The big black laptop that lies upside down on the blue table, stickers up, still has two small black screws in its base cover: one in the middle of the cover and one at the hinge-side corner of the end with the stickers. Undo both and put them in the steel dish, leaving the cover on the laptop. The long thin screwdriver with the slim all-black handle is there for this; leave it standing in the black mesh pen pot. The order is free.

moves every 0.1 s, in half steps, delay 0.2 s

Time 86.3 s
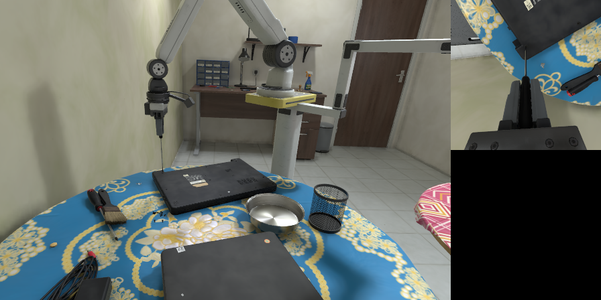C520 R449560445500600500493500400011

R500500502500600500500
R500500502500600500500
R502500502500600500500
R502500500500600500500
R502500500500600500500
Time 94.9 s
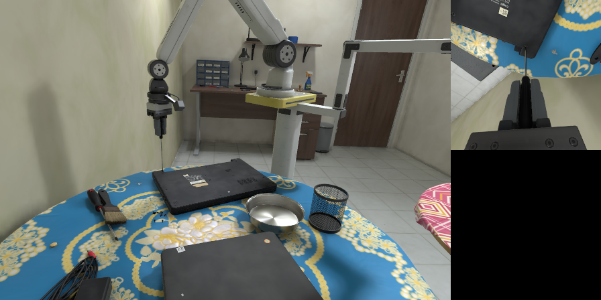C520 R450560445500600500451499413011

R502506500500398500500
R502506498502398500500
R502506498502398500500
R502506500500398500500
R502506500500398500500
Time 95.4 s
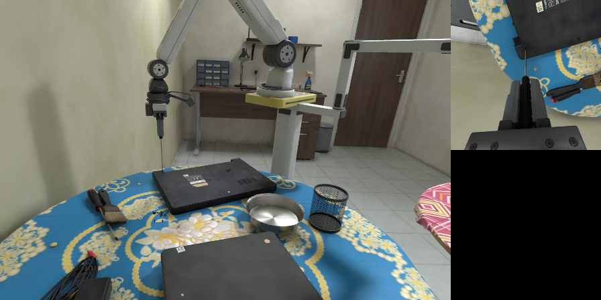C520 R450560445500600500537500407011

R504506500500396500500
R504506500500396500500
R504506502500398500500
R504506502500398500500
R504506502502398500500
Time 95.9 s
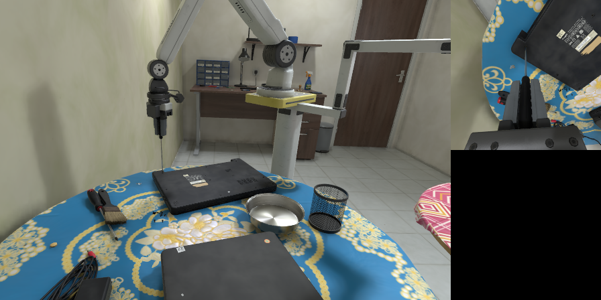C520 R450560445500600499598500479011

R502506502502398500500
R502506502502396500500
R502506502500396500500
R502506502500398500500
R502506502500398500500
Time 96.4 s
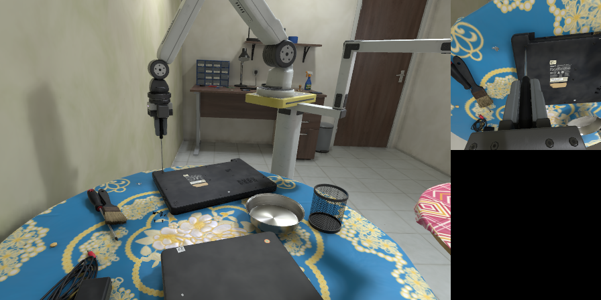C520 R450560445500600499583501556011

R502506502502398500500
R502504502500418500500
R500498502500456500500
R498496500500506500500
R498496498500556500500
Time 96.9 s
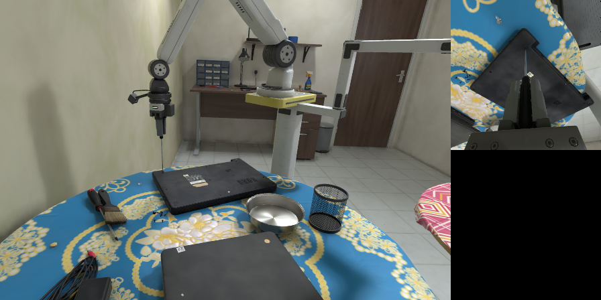C520 R450560445500600499510501599011

R498498498500588500500
R500498498502598500500
R500498498502600500500
R500500498500600500500
R498500498500600500500
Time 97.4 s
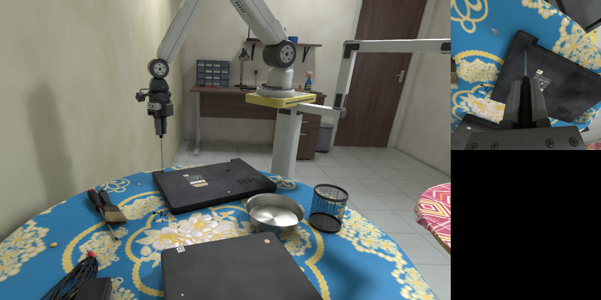C520 R450559445500600500557500582011

R498500500500600500500
R498500500500600500500
R500500500500602500500
R498500500500602500500
R498500500500600500500
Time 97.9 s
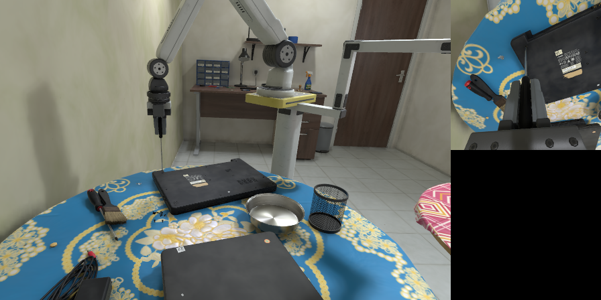C520 R450559445500600500600500507011

R498500502500600500500
R500500502500600498500
R500500502500600498500
R498500500500600500500
R498500502500600500500
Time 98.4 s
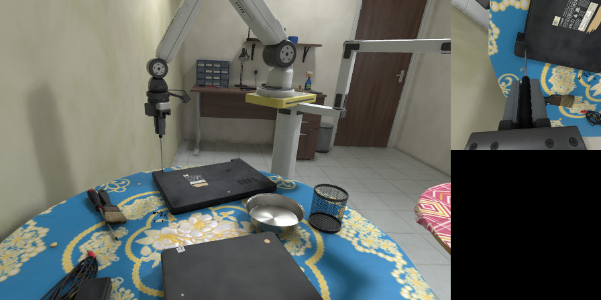C520 R449559445500600500567500426011

R500500502500600500500
R500500502500602500500
R500500500500600500500
R500500502500600500500
R502500502500600500500
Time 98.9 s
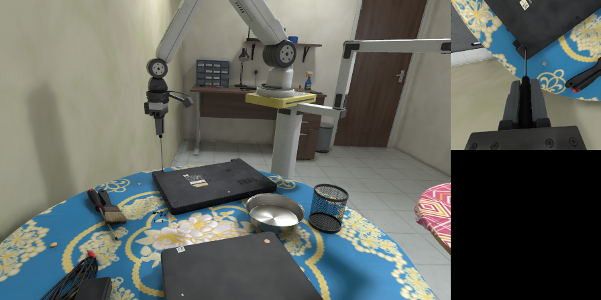C520 R449559445500600500484500401011

R502500502502600500500
R502500500500600500500
R500500500500600500500
R500500500500602500500
R500500500500602500500
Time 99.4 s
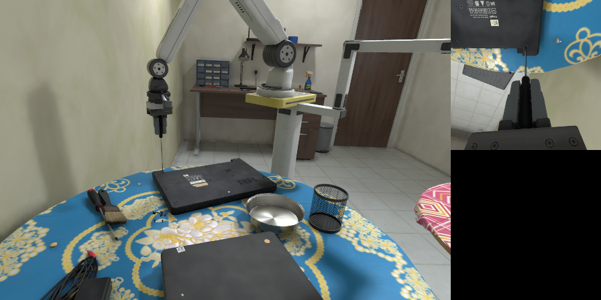C520 R450559446500600500413500451011

R502502500500592500500
R502506502500554500500
R504508502
R502506502500500500500
hold
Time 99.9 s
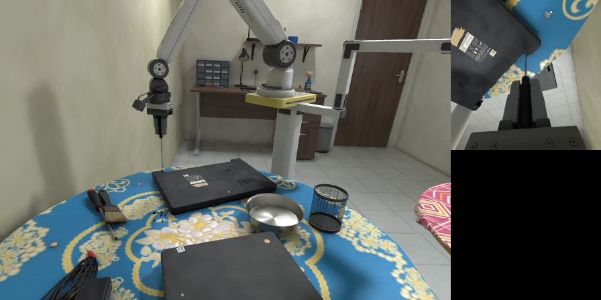C520 R450560446500600500403500526011

hold
R500506500500460500500
R500506500500420500500
R500506500500400500500
R500506500500398500500
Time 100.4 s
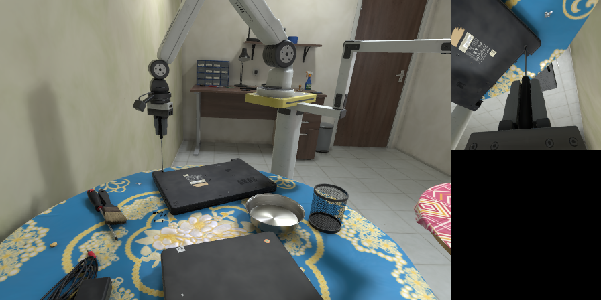C520 R450560446500600500400500509011

R500506500500398500500
R500506500502398500500
R500506500502398500500
R500506500502396500500
R502506500500398500500
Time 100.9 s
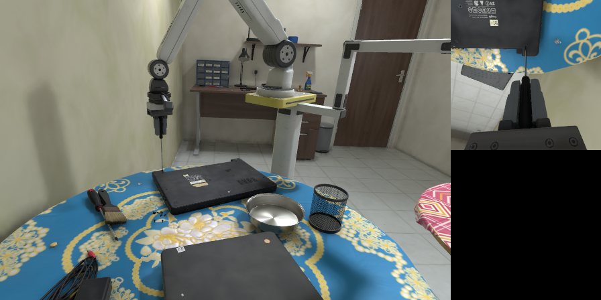C520 R450560446499600500424499435011

R502506500500398500500
R502506500502398500500
R502506500502398500500
R502506500502398500500
R502506500502398500500
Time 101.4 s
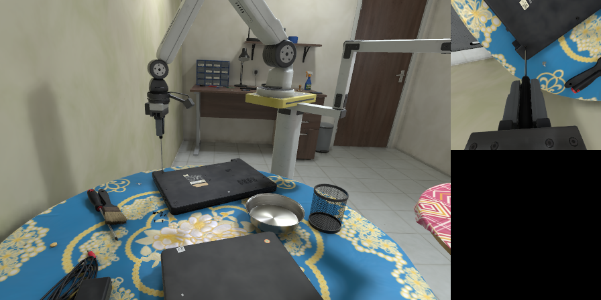C520 R450560445499600499503499400011

R502506500502396500500
R502506500502396500500
R502506502502398500500
R502506502500398500500
R504506502500398500500
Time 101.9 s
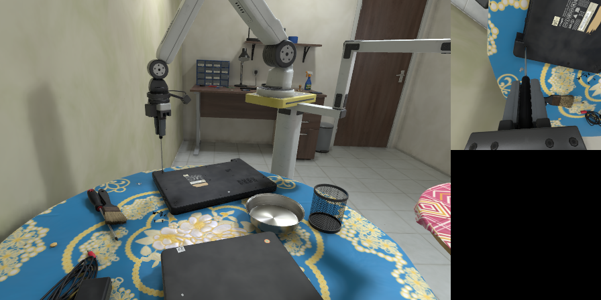C520 R450560445500600500579500439011

R504506502502398500500
R504506502502398500500
R502506502500396500500
R502506502500396500500
R502506502500398500500
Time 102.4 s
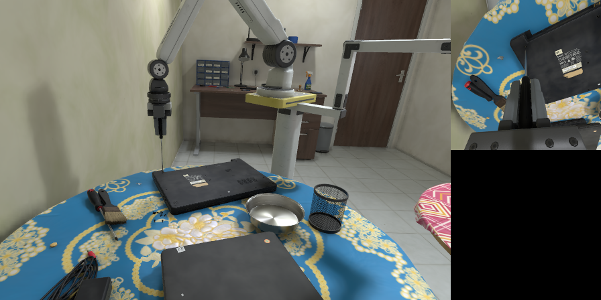C520 R450560445500600499597500523011

R502506502500398502500
R502506502500398502500
R502506502500398500500
R500504502500418500500
R500498500500456500500
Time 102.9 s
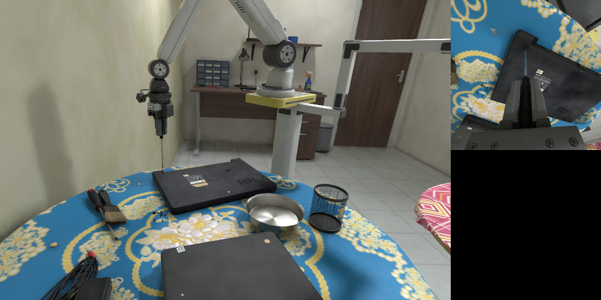C520 R450560445500600499543501590011

R498496500500506500500
R498496498500556500500
R498498498500588500500
R500498498502598500500
R500498498502600500500
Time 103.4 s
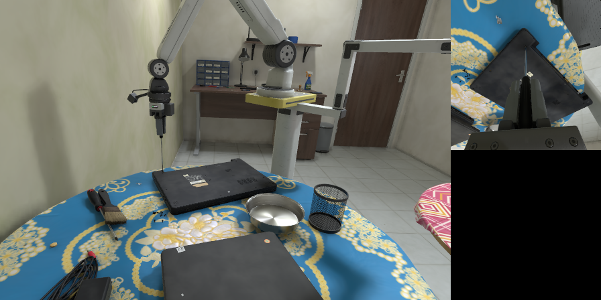C520 R450559445500600500526500597011

R500500498500600500500
R498500498500600500500
R498500500500600500500
R498500500500600500500
R500500500500602500500
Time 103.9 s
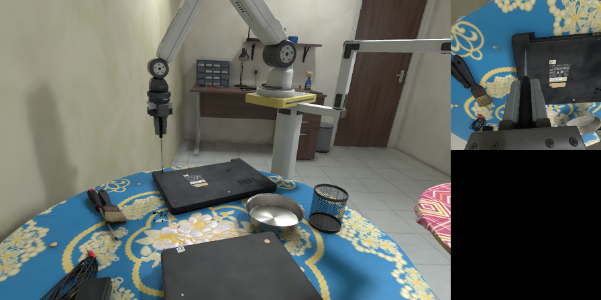C520 R450559445500600500591500541011

R498500500500602500500
R498500500500600500500
R498500502500600498500
R500500502500600498500
R500500502500600500500
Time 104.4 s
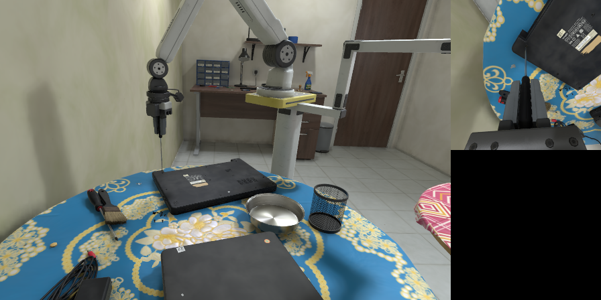C520 R449559445500600500589500454011

R500500500500600500500
R498500500500600500500
R498500502500600500500
R500500502500600500500
R502500502500602500500
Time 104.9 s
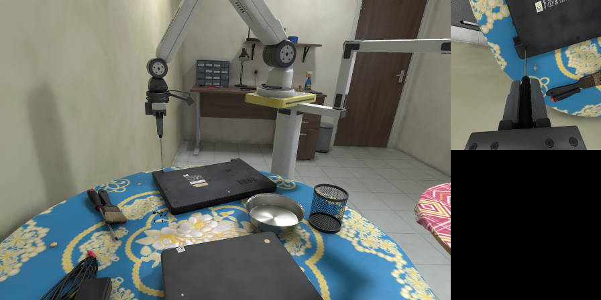C520 R449559445500600500520500402011

R500500502500602500500
R500500502500600500500
R500500502500600500500
R502500500500600498500
R502500500500600498500
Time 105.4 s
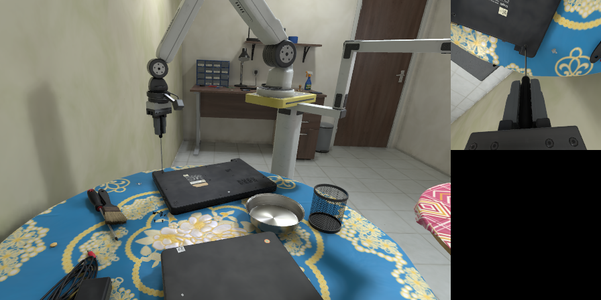C520 R449559446500600500429500430011

R502500500500600500500
R502500500502602500500
R502502500502592500500
R502506500500554500500
R502508502
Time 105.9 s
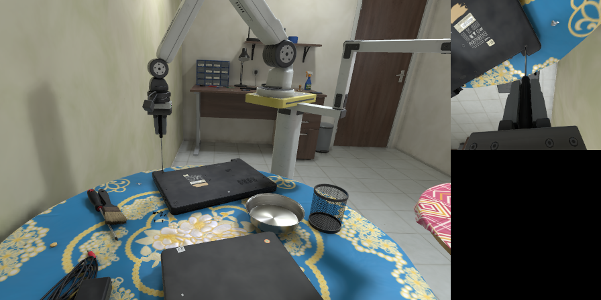C520 R450559446500600500400500503011

R502506502500500500500
hold
hold
R500506500500460500500
R500506500500420500500
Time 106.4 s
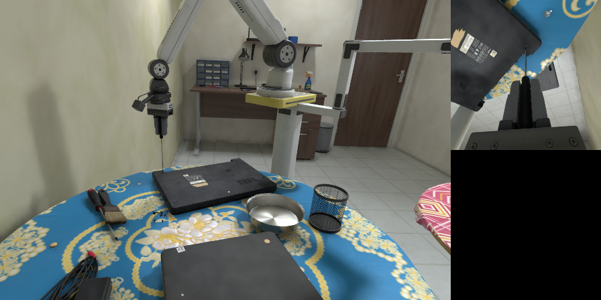C520 R450560446500600500403500526011

R500506500500400500500
R500506500500398500500
R500506500500398500500
R500506500500398500500
R500506500500398500500
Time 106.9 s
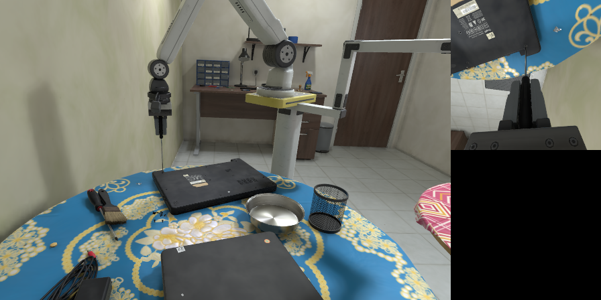C520 R450560446500600500406500466011

R500506500500398498500
R500506498500398498500
R502506498500398500500
R502506498500396500500
R502506500500396500500
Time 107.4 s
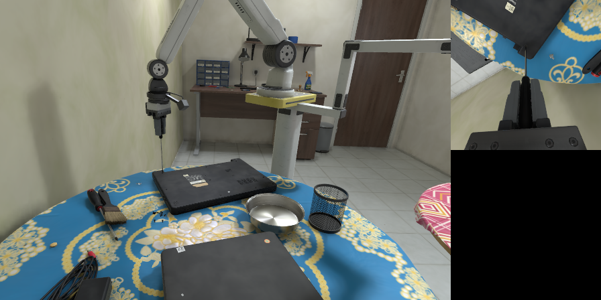C520 R449560445500600500467500405011

R502506500500398500500
R504506500500398500500
R504506500500398500500
R504506500502398500500
R502506500502398498500
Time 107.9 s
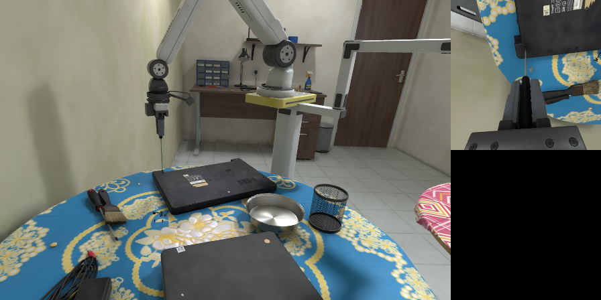C520 R450560445499600500553500415011

R502506500502398498500
R504506502500398500500
R504506502500398500500
R504506502502398500500
R504506502502398500500
